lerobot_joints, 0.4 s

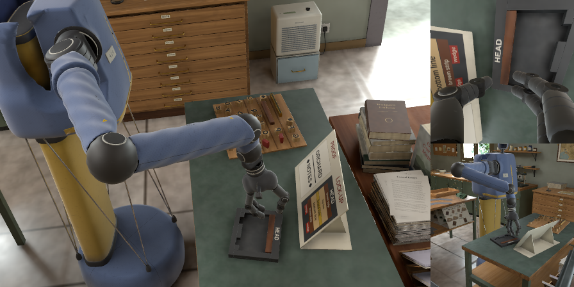R joints 104 70 -121 114 -64 -14 -40, 688 -509 72, 24 -5 -97, -96 14 -24, 38, tips 0 -31 176, 15 29 178, -15 29 178. Torso joints 776. Camera 591 -1601 1289, -5 77 -64, 100 0 -7
{"j1.pos": 104.3, "j2.pos": 69.6, "j3.pos": -120.9, "j4.pos": 113.5, "j5.pos": -63.7, "j6.pos": -13.9, "j7.pos": -40.3, "grip.pos": 25, "thumb_x.pos": 0.0, "thumb_y.pos": -30.6, "thumb_z.pos": 176.3, "index_x.pos": 15.2, "index_y.pos": 29.3, "index_z.pos": 178.2, "middle_x.pos": -15.2, "middle_y.pos": 29.5, "middle_z.pos": 178.0, "t1.pos": 776.2}

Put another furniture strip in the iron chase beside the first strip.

{"j1.pos": 103.8, "j2.pos": 58.8, "j3.pos": -120.9, "j4.pos": 115.9, "j5.pos": -65.5, "j6.pos": -12.4, "j7.pos": -30.7, "grip.pos": 25, "thumb_x.pos": 0.0, "thumb_y.pos": -30.8, "thumb_z.pos": 176.2, "index_x.pos": 15.2, "index_y.pos": 29.4, "index_z.pos": 178.2, "middle_x.pos": -15.2, "middle_y.pos": 29.6, "middle_z.pos": 177.9, "t1.pos": 773.8}
